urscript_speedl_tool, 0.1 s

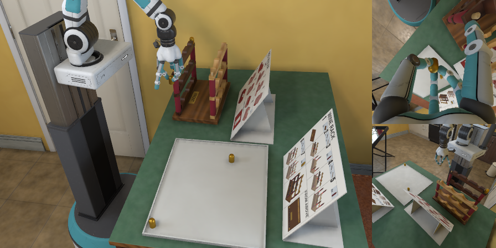R -113 740 1337, 0 100 -1, 95 0 -32, 17, tips 0 -17 145, 92 -30 144, 9 13 146, -10 14 146, -91 -30 145. Base. Camera 1043, -4 60 80, 100 7 0

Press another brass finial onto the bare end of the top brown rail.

speedl(in_tool([0.209, -0.055, -0.086, 0.00, 0.00, 0.00]), a=5)
rq_move(252)
set_thumb([0.000, 0.000, 0.000])
set_index([0.000, 0.000, 0.000])
set_middle([0.000, 0.000, 0.000])
set_ring([0.000, 0.000, 0.000])
set_little([0.000, 0.000, 0.000])
set_base([0.000, 0.000, 0.00])
